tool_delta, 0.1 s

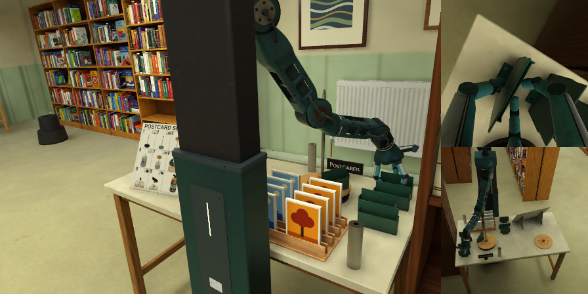R 593 566 1076, 20 97 -16, -64 0 -77, 34, tips 0 -27 152, 21 12 151, -21 12 151. Base. Camera 1333, -3 32 95, 100 8 0

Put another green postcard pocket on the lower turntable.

R500500500500500500506t500501500i502501502m498501502 B500500500
